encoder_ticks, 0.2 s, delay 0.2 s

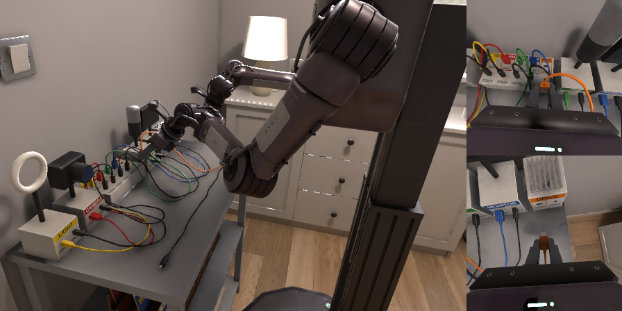R joints 4 41 -7 100 -62 -52 84, 508 -326 71, 42 -3 -91, -7 -100 0, 17. L joints 26 -2 -59 75 39 -61 22, 593 -64 98, 71 0 -70, 0 -100 -1, 17. Torso joints 785. Base. Camera 125 759 567, 19 -87 -45, -97 -24 5
2097,2515,1971,3188,1339,1458,3007,17,2347,2024,1376,2903,2491,1351,2298,17,785,0,0,2048

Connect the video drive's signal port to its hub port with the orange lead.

2183,2494,1914,3060,1408,1499,2882,0,2394,1951,1469,2736,2379,1437,2329,0,785,0,0,2048
